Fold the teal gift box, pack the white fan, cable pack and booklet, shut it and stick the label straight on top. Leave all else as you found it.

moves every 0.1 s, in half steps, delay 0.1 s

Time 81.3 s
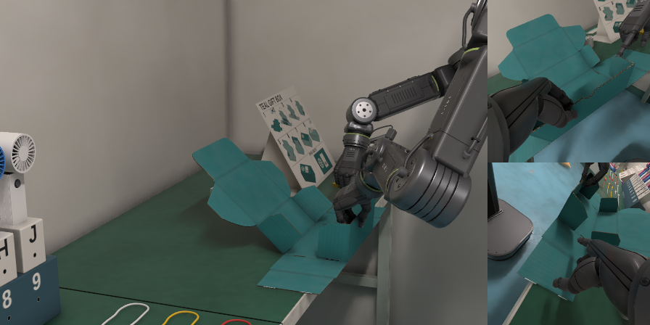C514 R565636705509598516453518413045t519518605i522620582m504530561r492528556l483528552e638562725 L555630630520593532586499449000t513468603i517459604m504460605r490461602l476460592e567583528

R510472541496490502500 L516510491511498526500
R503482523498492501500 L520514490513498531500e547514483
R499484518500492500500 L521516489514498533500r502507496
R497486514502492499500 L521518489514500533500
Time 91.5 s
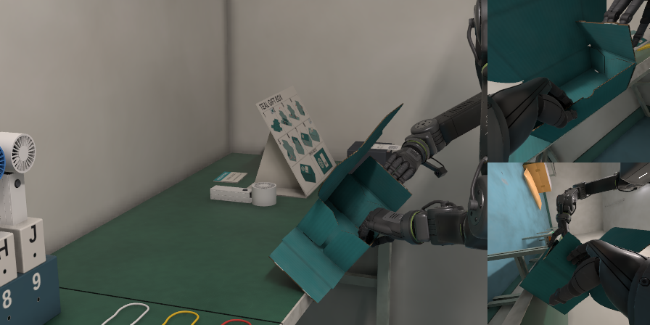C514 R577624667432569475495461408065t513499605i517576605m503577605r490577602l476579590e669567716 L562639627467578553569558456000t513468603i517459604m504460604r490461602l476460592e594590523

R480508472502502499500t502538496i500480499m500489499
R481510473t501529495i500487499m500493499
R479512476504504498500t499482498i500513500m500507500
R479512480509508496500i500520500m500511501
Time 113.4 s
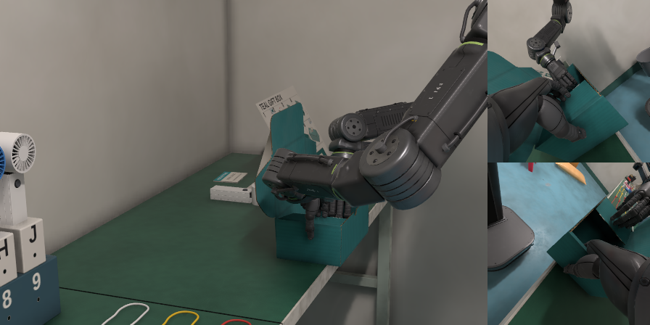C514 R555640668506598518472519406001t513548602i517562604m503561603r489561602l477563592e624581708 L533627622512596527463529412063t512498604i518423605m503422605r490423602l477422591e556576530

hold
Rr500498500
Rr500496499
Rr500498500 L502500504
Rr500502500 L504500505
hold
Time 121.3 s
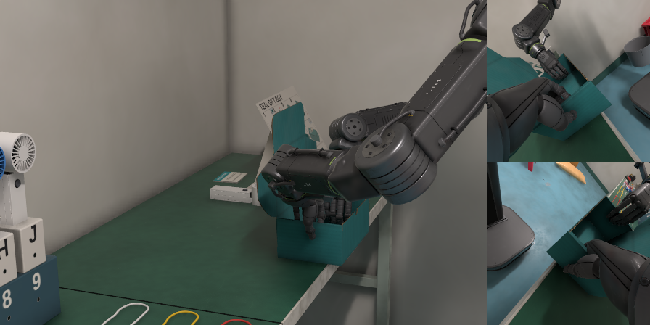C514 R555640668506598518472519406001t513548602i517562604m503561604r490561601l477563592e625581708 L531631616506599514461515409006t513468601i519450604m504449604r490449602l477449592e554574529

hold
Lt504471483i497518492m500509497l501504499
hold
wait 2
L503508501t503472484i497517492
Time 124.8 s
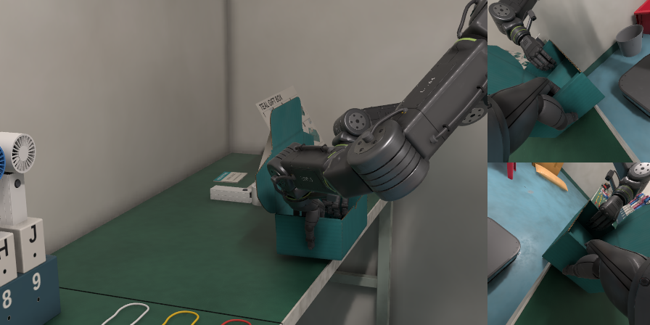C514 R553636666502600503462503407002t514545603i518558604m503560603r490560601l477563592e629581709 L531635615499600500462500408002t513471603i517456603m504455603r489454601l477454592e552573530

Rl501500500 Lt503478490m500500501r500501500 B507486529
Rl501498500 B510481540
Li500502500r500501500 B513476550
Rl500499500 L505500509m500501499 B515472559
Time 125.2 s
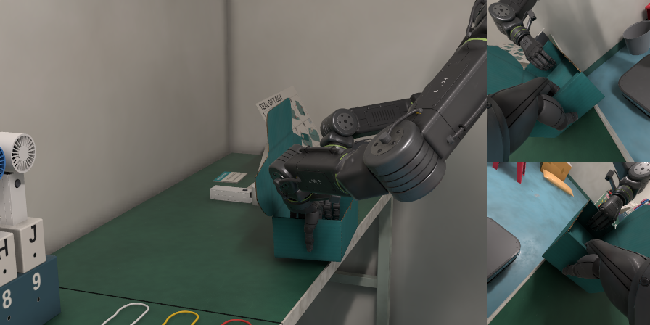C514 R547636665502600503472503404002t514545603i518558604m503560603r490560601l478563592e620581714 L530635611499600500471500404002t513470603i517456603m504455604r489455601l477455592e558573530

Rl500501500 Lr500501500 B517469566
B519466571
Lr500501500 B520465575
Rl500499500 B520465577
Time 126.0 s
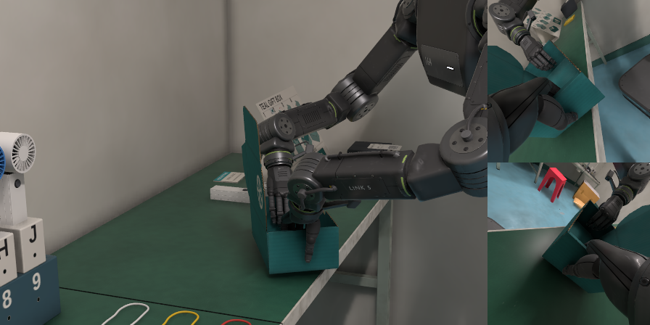C514 R520636653500600503515503401001t514545603i518558604m503560603r490560601l477563592e566581728 L527635597499600499514499401002t513471603i517456604m503455603r489456602l477455592e587573534

B514475554
B511479545
Lm501500500r501500500 B509483535
B506489523
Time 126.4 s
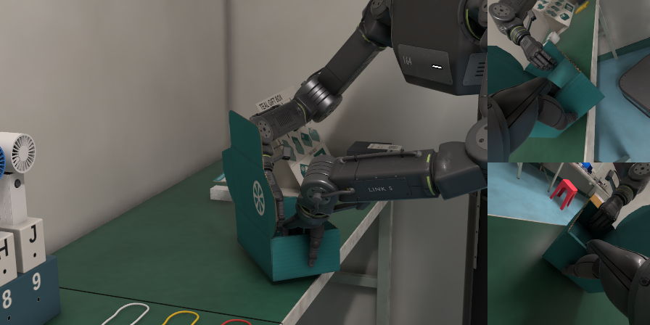C514 R511636645500600503530503405001t514545603i518558604m503560604r490560601l477563592e544581726 L527635591500600499530499405002t513471603i517455603m503455603r489456602l477455592e597573539

Li500501500 B503495511
Lt503477490r500501499
hold
hold
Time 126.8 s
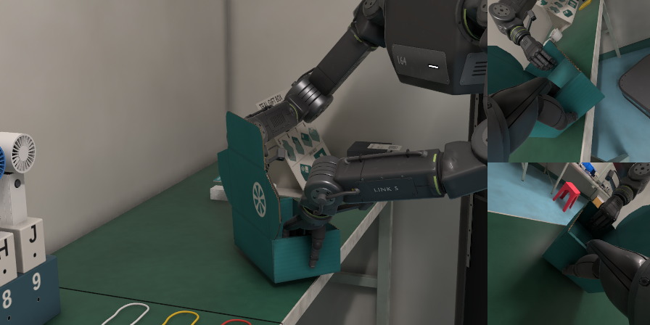C514 R510636644500600503533503406001t514545603i518558604m503560604r490560601l477563592e538581726 L528635590499600499533499405002t513470603i517455604m504455603r490456602l477455592e600573541

Lt503477489
Rt506538470
hold
hold
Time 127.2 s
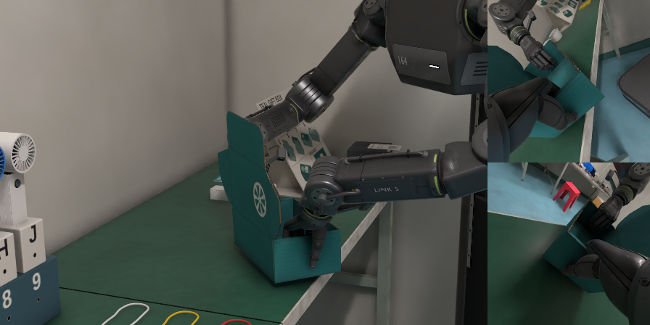C514 R510636644500600503533503406001t514545603i518558604m503560604r490560601l477563592e538581725 L528635590500600499533499405002t513470603i517455604m504455603r490456601l477455592e600573541

R470494483494500500500 L466500501
R433494474 L430500494
R404492466492500499500 L400500490503500499500
R391492461 L388500488
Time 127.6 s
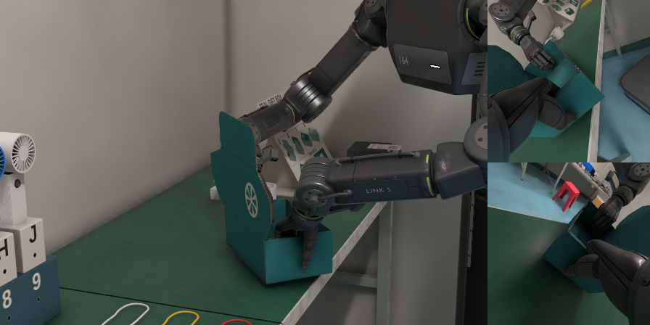C514 R504636642499600503534503406001t514545603i518558604m503560604r490560601l477563592e537581723 L522635589500600499533500405002t513470603i517455604m504455603r490456601l477455592e596573542

R389490461492502499500t506537471 L385498489r499500500
R391490461492502499500t506535474i499487496m500497499 L387498490t502480492i500507497m500501500r500501500
R403496463 L399506492
R417506466491502501500 L413514495r501502500
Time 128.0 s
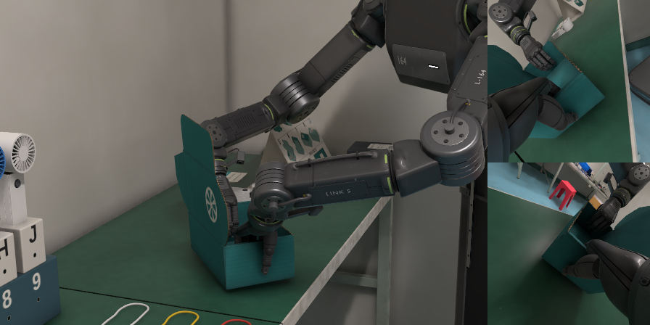C514 R486636637501600501533501406002t514543604i518556604m503558603r490560601l477563592e529579710 L504636585501600500533500405002t512472603i517457603m504456603r489456601l477455592e581573550

R444516474t506537473m500499500 L442522501499498502500t503478491i500503498
R473520480i500490497 L470526506
R493514485 L490520509i500502499r500499500
Li500503499
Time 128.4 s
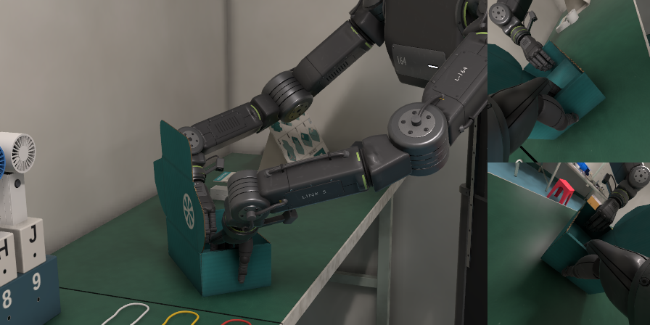C514 R477639635500600500533500406002t513542604i518555604m503558603r490560601l478563592e524575698 L495639583501600500533500406003t513473604i517458602m504456603r490458601l477455592e570571559

hold
L497512509r500501500
Li499503499
hold
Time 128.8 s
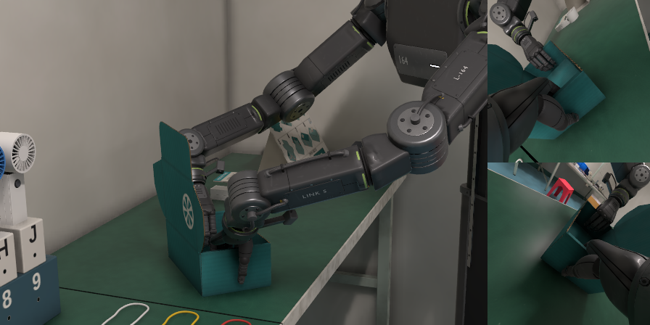C514 R476640635499600499533499406002t514542604i518555604m503558603r490560601l478563592e524575697 L494639583500600499534499406003t513473604i518459602m504456603r490457601l477455592e569571561

Rt504530482i499492498 Lt501483494i500502499
Rt501511495i500497499 Lt500494499i500501500r500499500
Rt500499500i500501500m500501500r500501500l500501500 Lt500501500i500499500m500499500l500499500
Ri500502500m500502500r500502500l500502500 Li500498500m500498500r500498500l500498500
Rt500502499i500504500m500503500r500503500l500503500 Lt500499499i501497500m500497500r500497500l500497500
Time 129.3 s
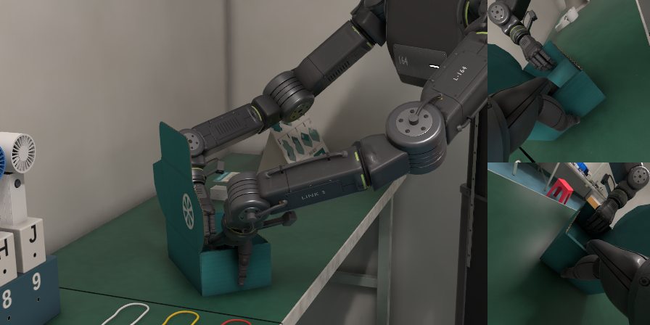C514 R476640634500600498533499406005t514538605i518554604m503558603r490560601l478563592e524575697 L494640584500600500533500406007t513477605i517459602m504456603r490457601l477454592e569571561

Rt499502498i500504500m500503500r500503500l500503500 Lt500498499i501496500m500497500r500497500l500497500
Rt499498498i500507501m500506501r500506500l500506500 Lt500501499i501492501m500493501r500492500l500494500
Rt498485497i500512501m500512501r500511501l500510499 Lt500506500i500485503m500486502r500483501l498486500
Rt498477497i500512501m500512502l499509499 Lt500508500i500484503m500486502l499486500
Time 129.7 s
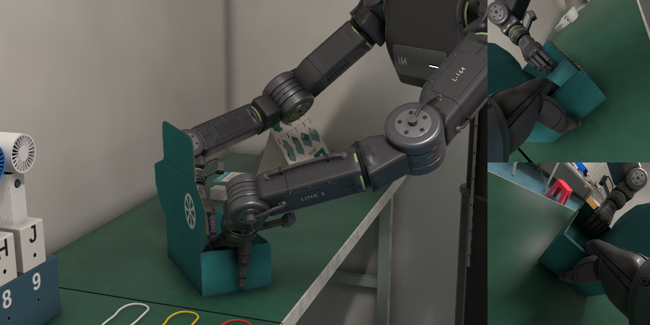C514 R477640633500600498533498405015t514534605i518560604m503562603r490565601l478567592e524576697 L494640584500600500533500406014t513480604i518454602m504451603r490453601l477450592e569572561

Ri500507500m500507501r500505500l499504500 Lr500490500l500490500
Rt500491500i500501500m500501500r500499500l500499500 Lt500502500i500494500r499495500l501494500
Rt500499502i500498500m500498500r500497500 Lt500499500m499498500
Rt500502502i500496500m500496500r500496500l499499500
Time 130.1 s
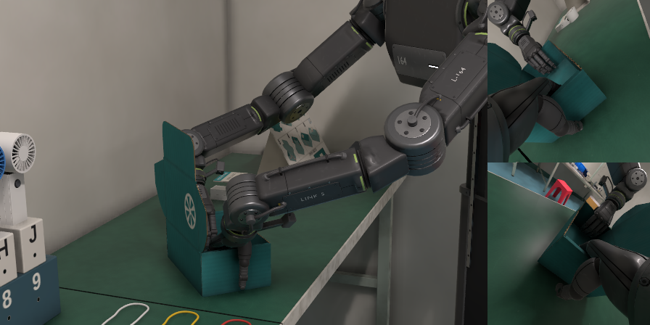C514 R477640633500600498533498406046t512513603i518571605m503572605r490573602l477575592e524576697 L494641584500600500533500406036t513487604i518438605m504438605r490438602l477436592e569572561

Ri500496500m500496500r500496500l500496500
Ri500496500m500496500r500496500l500495500 Li499499500
Ri500496500m500496500r500496500l500494500
Rm500496500r500496500l500496500
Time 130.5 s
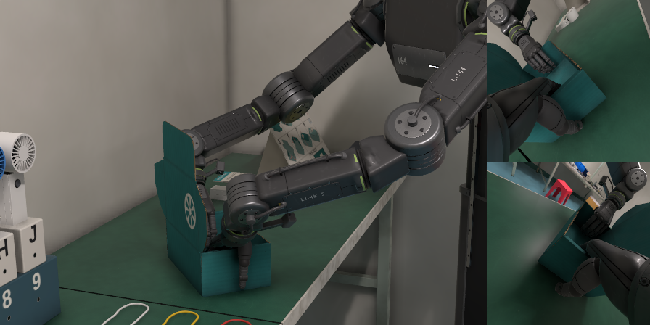C514 R477640633500600498533498406039t512515605i518566605m503567605r490568602l477569592e524576697 L494641584500600500533500406036t513486604i518437605m503437605r489436602l477434592e569572561

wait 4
R502496501
R502490501 L502492501
R503462503 L502462501
R503430503 L502428501
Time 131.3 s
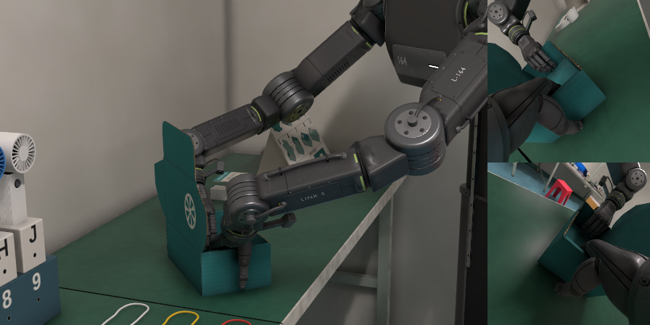C514 R477639633500600498533498406036t512515605i518563605m503564605r490564602l477566592e524575697 L494640584500600500533500406036t513486604i517437605m503437605r489436602l477434592e569572561

R503398503e478470545 L504396501
R502380505500502500500e468452554 L507380498e513464445
R508386513496510499500e472452567 L515386495504490501500e525468441
R515404524495520496500e488464574 L525404490506480502500
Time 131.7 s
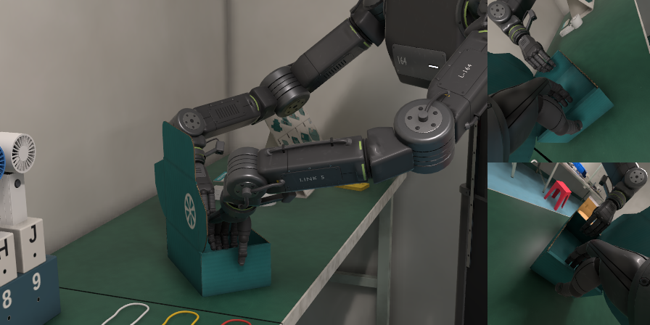C514 R476626633499600498532498405036t512515605i518563605m503564605r490564602l477566592e521572704 L494627584500600500533500406036t513486604i517436605m503437605r489436602l477434592e572568554

R521428537491530495500 L536426483508468503500
R523444544489538496500 L543442479509462503500
R525454549489544496500 L549452477511456504500
R526458547489544496500 L549458477511458504500
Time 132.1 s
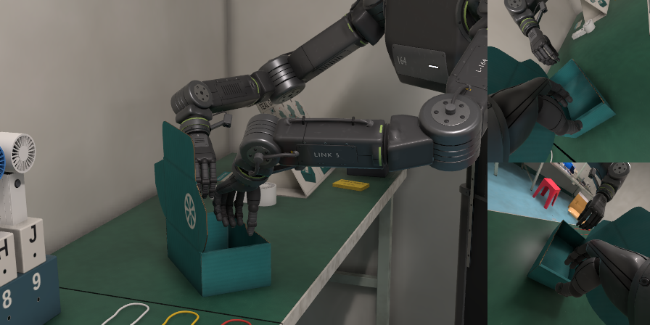C514 R478613638500600494519494402036t512515605i518563605m503564605r490564602l477566592e521568718 L498613582498600502546503412036t513486604i517436605m503437605r489436602l477434592e580565544

R520470535491532497500 L536470483509468503500
L522482491
R506494508
hold
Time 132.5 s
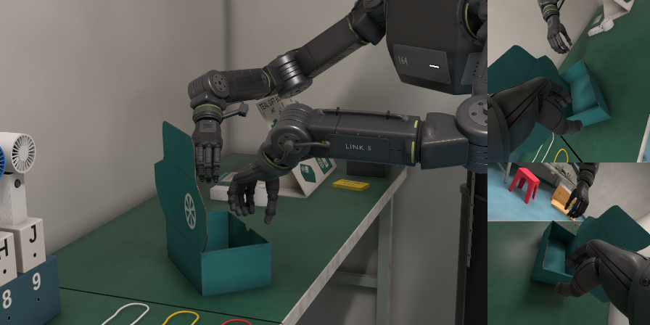C514 R482608644500599489500489401036t512515605i518563605m503564605r490564602l477566592e526567729 L504608579495600507562509422036t513486604i517436605m503437605r489436602l477434592e591565538

L502500501
hold
hold
hold
L504498501
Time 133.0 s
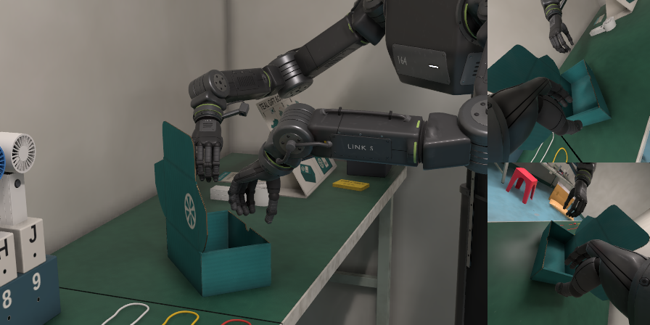C514 R482608644500599489499489401036t512515605i518563605m503564605r490564602l477566592e526567729 L504608579495600507563509423036t513486604i517436605m503437605r489436602l477434592e591565538

R504498501 L504498501
hold
L504498499
hold
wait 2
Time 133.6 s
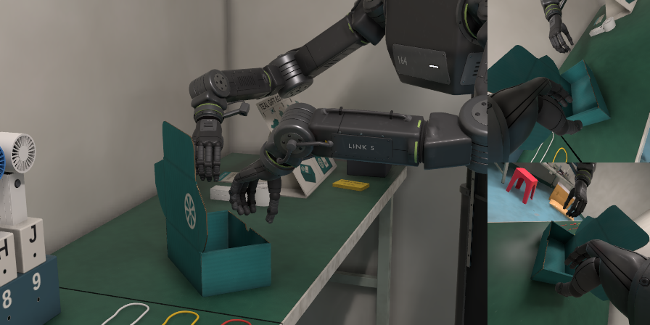C514 R482607644500599489499489401036t512515605i518563605m503564605r490564602l477566592e527567730 L505608579495600507563509423036t513486604i517436605m503437605r489436602l477434592e591565538

R495468515492518506500
R487438531481534512500
R480416546473546516500
R476410555468550518500
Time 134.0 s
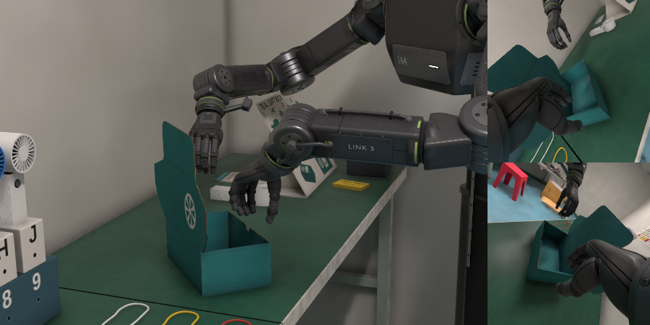C514 R480602647495599484489483402036t512515605i518563605m503564605r490564602l477566592e528566733 L504608579495600507563509423036t513486604i517436605m503437605r489436602l477434592e592565538

R469408557468552518500
R465410558468552518500
R458412557467552520500
R457414557467552520500
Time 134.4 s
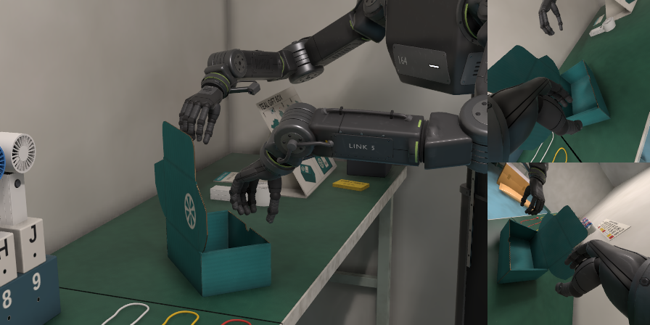C514 R474588655479593471464465413036t512515605i518563605m503564605r490564602l477566592e535561746 L505608579495600507563509423036t513486604i517436605m503437605r489436602l477434592e591565538

R459412556467552520500
R462410552467552520500
R467408550467552520500
R472406549467554520500
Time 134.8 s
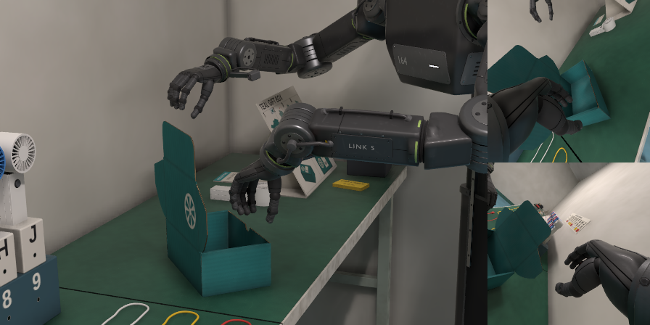C514 R467574664461584464447447434036t512515605i518563605m503564605r490564602l477566592e542559753 L505608579495600507563509423036t513486604i517436605m503437605r489436602l477434592e591565538

R479406548467556520500
R481414546468554518500
R489438536476540515500
hold
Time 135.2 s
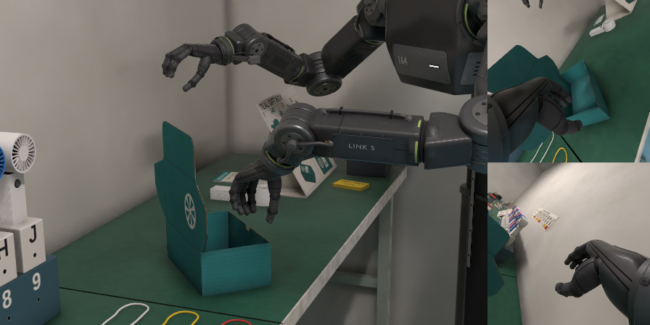C514 R462559670442573464438432461036t512515605i518563605m503564605r490564602l477566592e548569749 L505608579495600507563509423036t513486604i517436605m503437605r489436602l477434592e591565538

R498484512494512504500
R501494504
hold
hold
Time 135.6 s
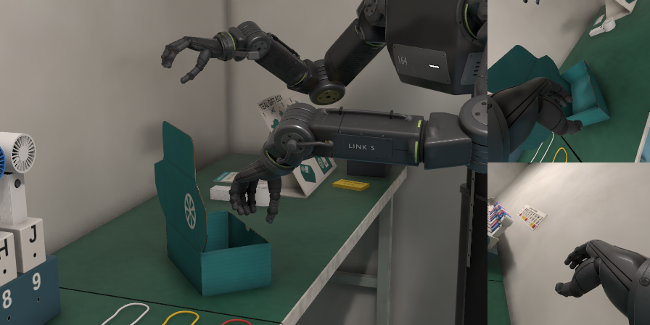C514 R461557673438570465437429468036t512515605i518563605m503564605r490564602l477566592e550574746 L504608579495600507563509423036t513486604i517436605m503437605r489436602l477434592e591565538

hold
B500500495
B499500486
B499500476
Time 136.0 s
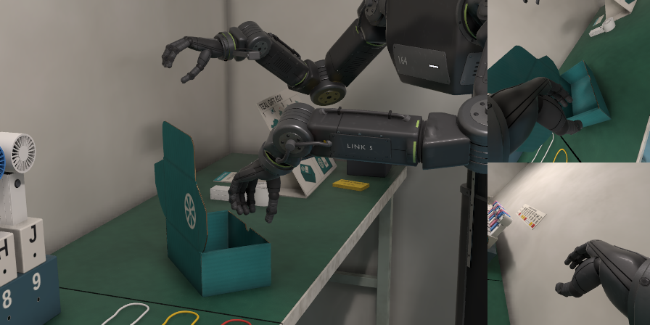C514 R462557674438570466437429469036t512515605i518563605m503564605r490564602l477566592e550574746 L504608580495600507562509422036t513486604i517436605m503437605r489436602l477434592e591565538

B499500467
B499500458
B498500449
B498499442
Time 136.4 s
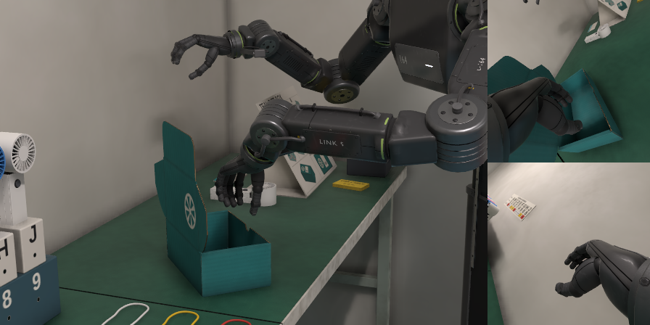C514 R466557691434570473434429476036t512515605i518563605m503564605r490564602l477566592e560574752 L497608593496600508553509416036t513486604i517436605m503437605r489436602l477434592e580565541

B497499436
B497500430
B497500425
B497500423
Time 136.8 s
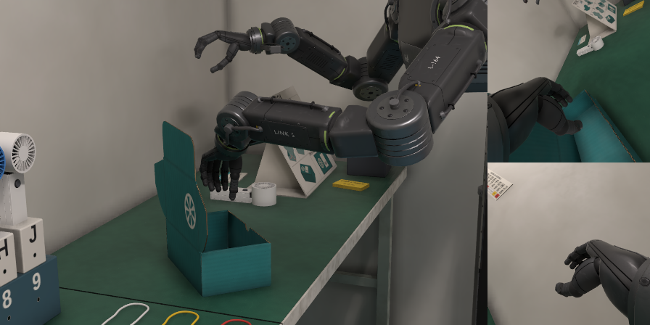C514 R478557722430570487430429490036t512515605i518563605m503564605r490564602l477566592e581574761 L488608619497600509535509407036t513486604i517436605m503437605r489436602l477434592e560565550

B497500421
B497500421
B497499421
B497499423
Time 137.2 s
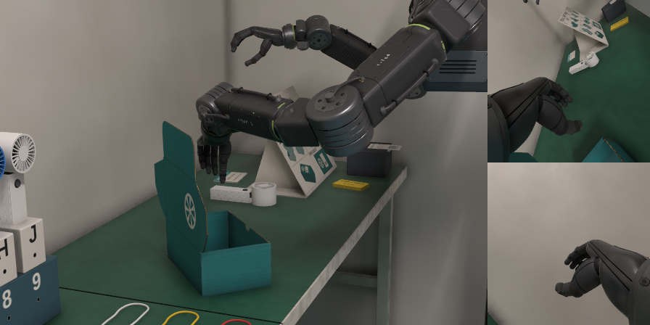C514 R499557753429570504430429507036t512515605i518563605m503564605r490564602l477566592e609574767 L485608651500600509512509401036t513486604i517436605m503437605r489436602l477434592e539565567

B497500427
B498500432
B498500437
B498500443
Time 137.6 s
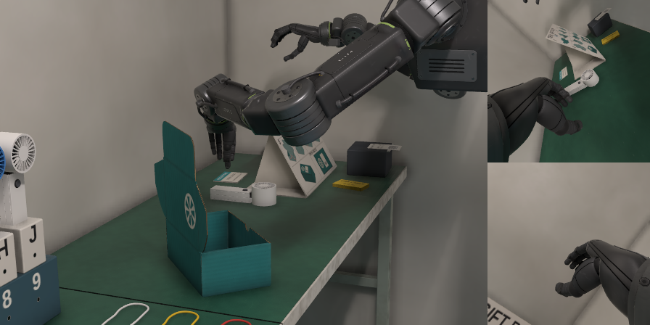C514 R525557777431570520433429522036t512515605i518563605m503564605r490564602l477566592e636574766 L489608681501600509490509401036t513486604i517436605m503437605r489436602l477434592e522565587

B498499451
B498499459
B499500468
B499500478
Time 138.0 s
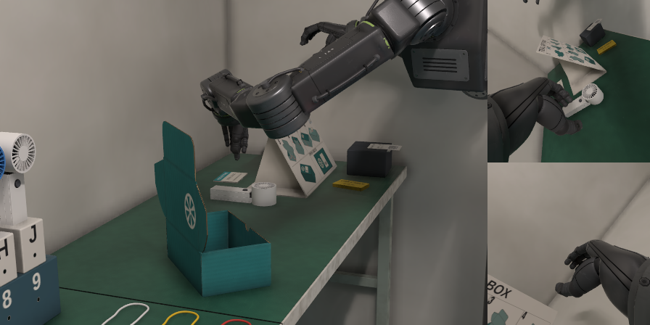C514 R545557789435570529437429532036t512515605i518563605m503564605r490564602l477566592e654574762 L495608699503600508476509403036t513486604i517436605m503437605r489436602l477434592e514565603

B499500488
hold
hold
hold
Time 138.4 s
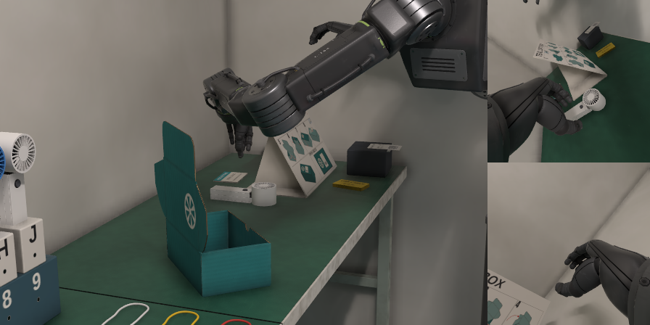C514 R549557791436570531438429534036t512515605i518563605m503564605r490564602l477566592e659574760 L497608703503600508472509404036t513486604i517436605m503437605r489436602l477434592e512565608

hold
hold
L497536517497502502500t500502500i500497500m500497500r500497500l500497500
L493570535494506502500t500508500i500491500m500491500r500491500l500492500
L492586565492508503500l500494500
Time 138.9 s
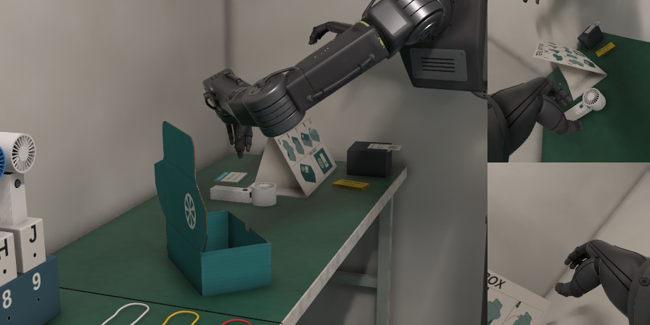C514 R549557791436570531438429534036t512515605i518563605m503564605r490564602l477566592e659574760 L497609703503600508472509404037t513486604i517436605m503436605r489436602l477433592e512565608

L493580586491508504500
L499574602489508505500l500498500
L506566601490508507500
L509546575
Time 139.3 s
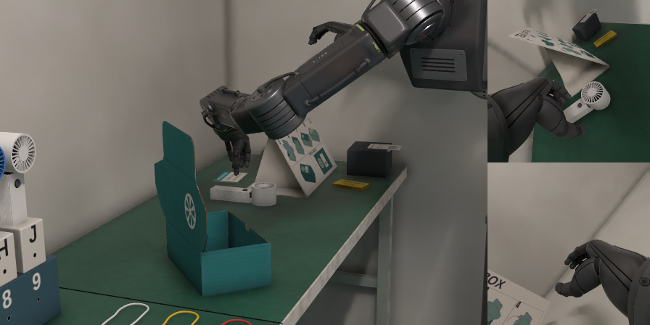C514 R549557791436570531438429534036t512515605i518563605m503564605r490564602l477566592e659574760 L495622715502600503468504405052t513493604i517428605m503428605r489427602l477426592e514569625

L508524541496504505500
hold
hold
L500500500
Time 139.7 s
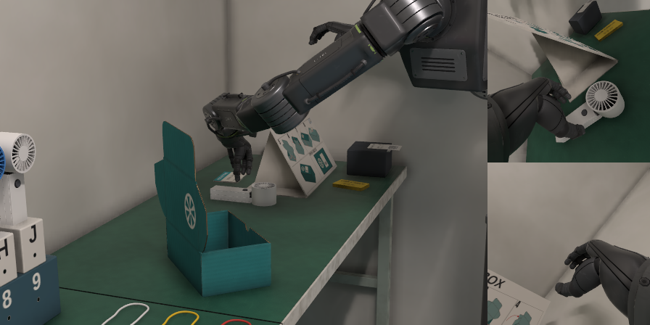C514 R549557791436570531438429534036t512515605i518563605m503564605r490564602l477566592e659574760 L496628724500600500465500406053t513493604i517428605m503428605r489427602l477425592e517570638

hold
hold
L500522497
L500544497
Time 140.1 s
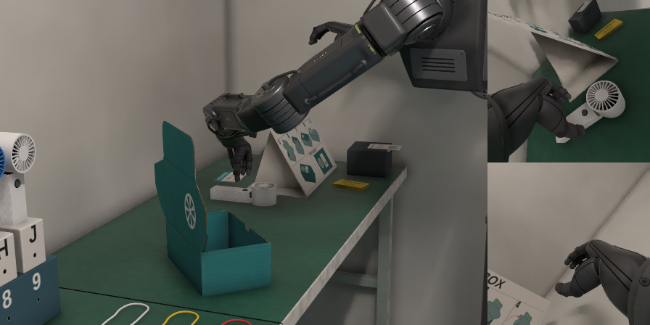C514 R549557791436570531438429534036t512515605i518563605m503564605r490564602l477566592e659574760 L496629724500600500465500406053t513493604i517428605m503428605r489427602l477425592e517570638

L500556497
L499552498
L499544498
L502536499
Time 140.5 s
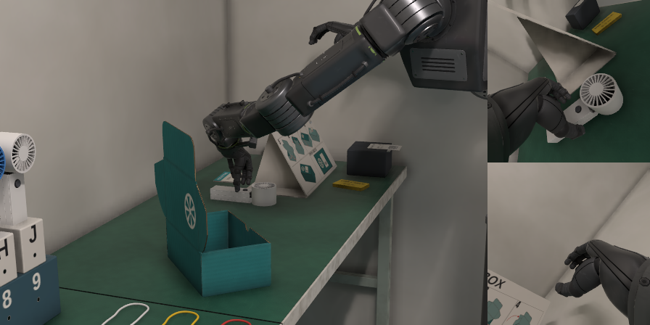C514 R549557791436570531438429534036t512515605i518563605m503564605r490564602l477566592e659574760 L496636724500600500465500406053t513493604i517428605m503428605r489427602l477425592e520572641

L500524497
hold
L502504496
hold
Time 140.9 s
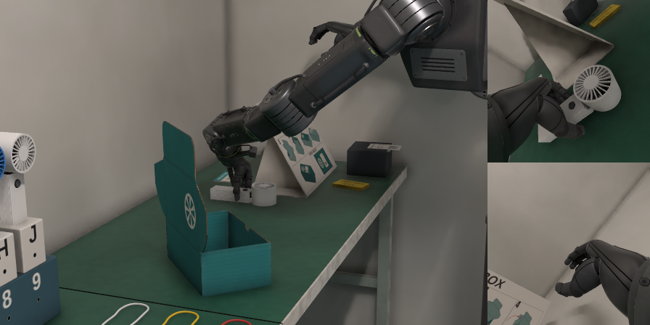C514 R549557791436570531438429534036t512515605i518563605m503564605r490564602l477566592e659574760 L495641725500600500465500406053t513493604i517428605m503428605r489427602l477425592e521572644

hold
hold
Lt500493500i500507500m500505500r500505500l500505500
Lt500488500i500512500m500511500r500511500l500510500
Lt500487500i500513500m500512500r500512500l500510500
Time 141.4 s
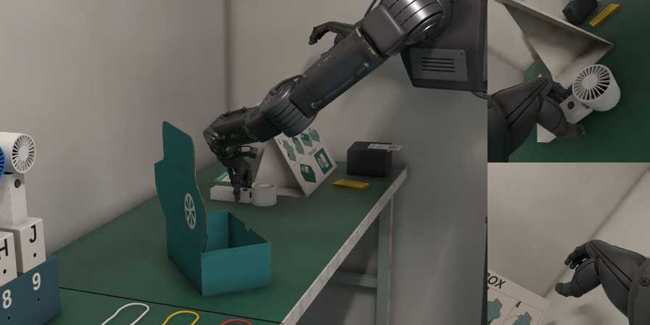C514 R549557791436570531438429534036t512515605i518563605m503564605r490564602l477566592e659574760 L496641724500600500465500406050t513492604i517429605m503429605r489428602l477427592e522573644

Lt500490500i500510500m500511500r500511500l500510499
Lt500494499i500502500m500499500r500502500l500502500
Lt502478494i500508498m501501499r500501499
Lt503463485i500516495m501505497r500498500
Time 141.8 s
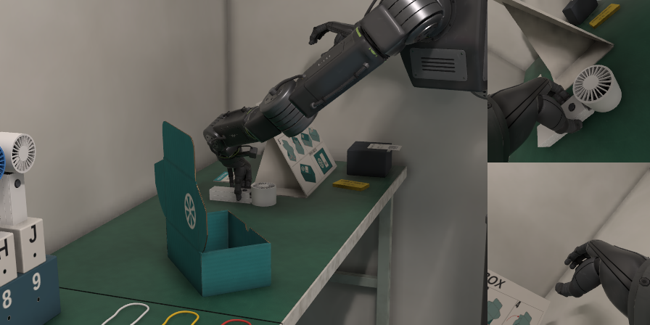C514 R549557791436570531438429534036t512515605i518563605m503564605r490564602l477566592e659574760 L496641725500600500465500406033t513484605i517439605m503439606r489439603l477439592e522573644

Lt504463484i500519494m500508497r501506499
Lt504462482i500525492m500514496r501507498l500502500
Li499526492r501508498l500507500
Lt503463482l500506500
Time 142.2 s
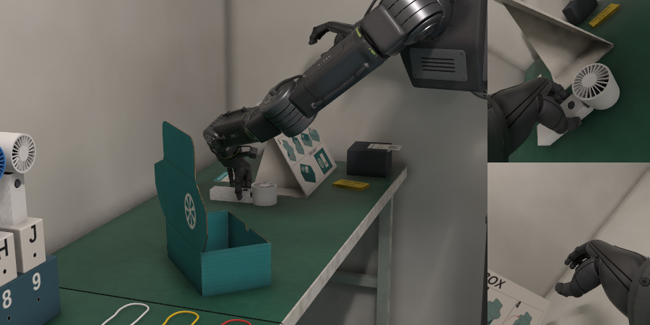C514 R549557791436570531438429534036t512515605i518563605m503564605r490564602l477566592e659574760 L496641724500600500465500406030t514480604i518437605m503437605r489438602l477437592e522573644

Ll500501500
Lt501463482i500524492m501511496l500502499
Lt501464484i501523493m501511497r500505499
Lt500466485i501522493m501510497l501501500
Lt500467486i500521494r500504499
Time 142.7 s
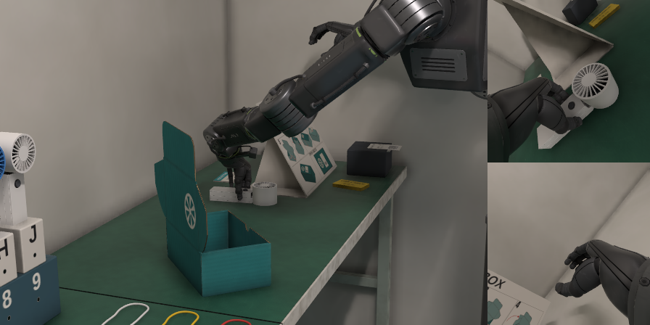C514 R549557791436570531438429534036t512515605i518563605m503564605r490564602l477566592e659574760 L496641724500600500465500406029t515481604i517438605m503439605r489440602l477441592e522573644

L500498497t499468487
L499498498i500520494m500509497
Lt499469488
Ll501500500
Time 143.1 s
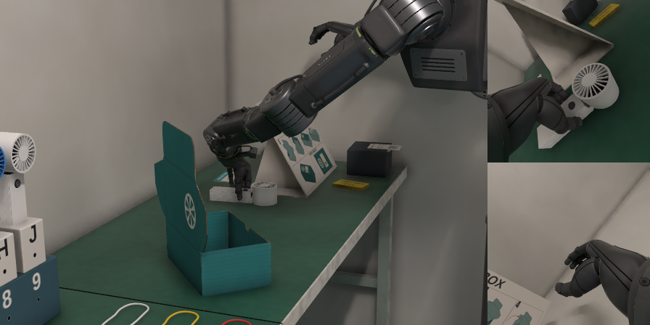C514 R549557791436570531438429534036t512515605i518563605m503564605r490564602l477566592e659574760 L495641725500600500465500406030t515481604i517438605m503439605r489439602l477440592e522573644

Lt498470488
hold
Li499519495r501504499l500499500
hold
